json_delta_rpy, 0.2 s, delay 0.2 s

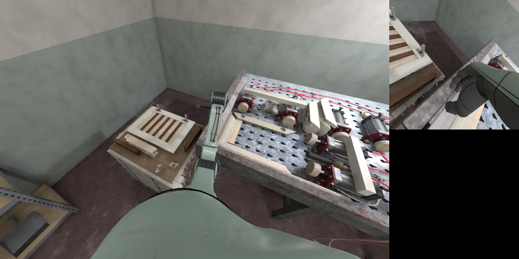R 643 -281 902, -20 9 -98, 88 -43 -22, 38, tips 20 28 149, 30 85 150, 8 85 150, -13 48 79. Base. Head -15 50. Camera 105 -20 1541, 62 -17 -77, -26 -97 0

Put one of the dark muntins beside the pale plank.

{"arm": {"position": {"x": 3.6, "y": 19.2, "z": -2.5}, "rotation": {"roll": -0.1, "pitch": -0.5, "yaw": 11.8}}}
